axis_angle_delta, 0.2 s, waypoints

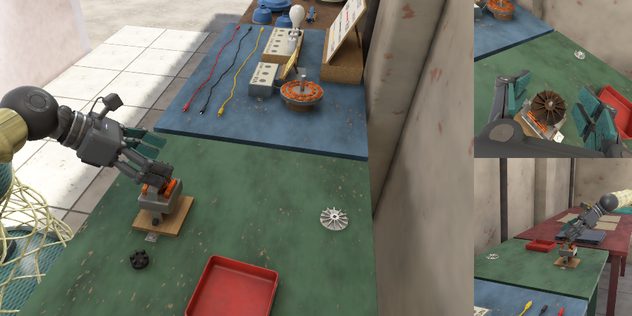R 687 48 929, 64 48 -60, 60 -80 0, 79. Camera 1027 -427 1389, -27 73 -63, 94 35 0

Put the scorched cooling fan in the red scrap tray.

rotation: -0.81 -0.30 0.50 0.7; gripper: 5.4
